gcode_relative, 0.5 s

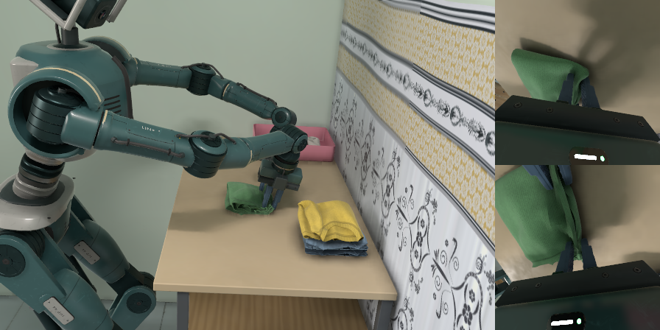R 525 59 19, -20 16 -97, 98 -4 -21, 16. L 525 164 21, -21 -30 -93, 98 -6 -20, 16. Base. Camera 348 -1245 646, 8 93 -37, 100 -6 6

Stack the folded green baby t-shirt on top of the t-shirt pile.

T1 G91 G1 X-5.7 Y0.0 Z0.1 A-0.1 B0.1 C0.0 S7.4
T2 G91 G1 X-5.1 Y0.9 Z0.2 A0.0 B0.0 C-0.2 S7.2
